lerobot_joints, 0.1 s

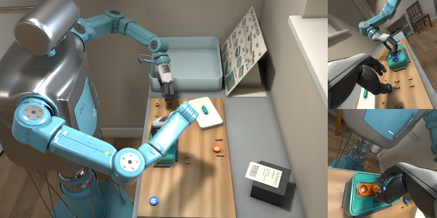R joints 72 17 -73 79 101 -89 -83, 416 -26 94, 0 0 -100, -78 63 0, 35, tips 15 23 124, 24 71 125, 7 73 126. L joints 53 69 -60 115 104 -43 -36, 422 198 129, 0 -25 -97, -42 88 -23, 36, tips 15 -22 124, 24 -72 125, 6 -72 125. Torso joints 307. Base. Camera 513 -891 1067, -7 73 -68, 100 5 -5
{"right_j1.pos": 71.7, "right_j2.pos": 16.8, "right_j3.pos": -73.3, "right_j4.pos": 78.8, "right_j5.pos": 101.3, "right_j6.pos": -88.8, "right_j7.pos": -82.9, "right_grip.pos": 36, "right_thumb_x.pos": 15.1, "right_thumb_y.pos": 22.5, "right_thumb_z.pos": 124.2, "right_index_x.pos": 23.7, "right_index_y.pos": 71.4, "right_index_z.pos": 125.4, "right_middle_x.pos": 6.6, "right_middle_y.pos": 73.3, "right_middle_z.pos": 125.7, "left_j1.pos": 52.9, "left_j2.pos": 68.7, "left_j3.pos": -59.9, "left_j4.pos": 114.9, "left_j5.pos": 103.5, "left_j6.pos": -43.2, "left_j7.pos": -35.5, "left_grip.pos": 37, "left_thumb_x.pos": 15.2, "left_thumb_y.pos": -21.5, "left_thumb_z.pos": 124.4, "left_index_x.pos": 24.2, "left_index_y.pos": -72.2, "left_index_z.pos": 125.4, "left_middle_x.pos": 6.4, "left_middle_y.pos": -72.4, "left_middle_z.pos": 125.1, "t1.pos": 307.2, "forward.pos": 0.0, "left.pos": 0.0, "turn_left.pos": 0.0}

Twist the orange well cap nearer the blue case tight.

{"right_j1.pos": 71.1, "right_j2.pos": 15.7, "right_j3.pos": -74.0, "right_j4.pos": 76.5, "right_j5.pos": 100.7, "right_j6.pos": -89.5, "right_j7.pos": -86.2, "right_grip.pos": 35, "right_thumb_x.pos": 15.1, "right_thumb_y.pos": 22.8, "right_thumb_z.pos": 124.2, "right_index_x.pos": 23.9, "right_index_y.pos": 71.9, "right_index_z.pos": 125.5, "right_middle_x.pos": 6.4, "right_middle_y.pos": 71.1, "right_middle_z.pos": 125.2, "left_j1.pos": 52.9, "left_j2.pos": 68.6, "left_j3.pos": -59.9, "left_j4.pos": 114.8, "left_j5.pos": 103.6, "left_j6.pos": -43.3, "left_j7.pos": -35.6, "left_grip.pos": 37, "left_thumb_x.pos": 15.3, "left_thumb_y.pos": -21.3, "left_thumb_z.pos": 124.4, "left_index_x.pos": 23.4, "left_index_y.pos": -72.4, "left_index_z.pos": 125.1, "left_middle_x.pos": 6.4, "left_middle_y.pos": -72.4, "left_middle_z.pos": 125.1, "t1.pos": 307.2, "forward.pos": -0.1, "left.pos": -0.1, "turn_left.pos": 0.0}
